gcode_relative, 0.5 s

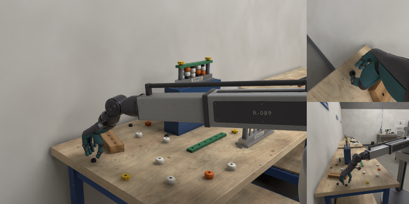R 839 -39 35, 0 0 -100, 100 -9 0, 32, tips 15 24 122, 21 71 123, 4 71 123, -12 72 120, -28 74 107. Base. Camera 209 807 526, 39 -88 -27, -91 -41 0

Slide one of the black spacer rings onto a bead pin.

G91 G1 X-0.3 Y-0.2 Z-19.1 A0.0 B0.0 C0.0 S14.7
M100 (thumb) 0.3 8.4 -0.3
M100 (index) 0.0 -9.7 -1.0
M100 (middle) 0.0 -7.5 0.0
M100 (ring) 0.0 -9.7 0.0
M100 (little) 0.0 -9.0 1.0
